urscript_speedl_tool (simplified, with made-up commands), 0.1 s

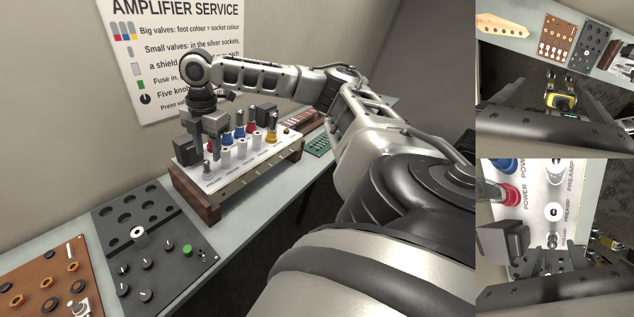R -79 288 396, 0 100 0, 85 0 -52, 47. L -351 -81 22, 0 100 0, 67 0 74, 110. Base. Head -48 38. Camera 497, 0 61 79, 100 0 0

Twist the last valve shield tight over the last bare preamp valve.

right: speedl(in_tool([-0.132, -0.051, 0.056, 0.02, 0.04, -0.69]), a=5)
right: rq_move(147)
left: speedl(in_tool([0.000, 0.000, 0.000, 0.00, 0.00, 0.00]), a=5)
left: rq_move(0)
set_base([0.000, 0.000, 0.00])
set_head([0.00, 0.00])
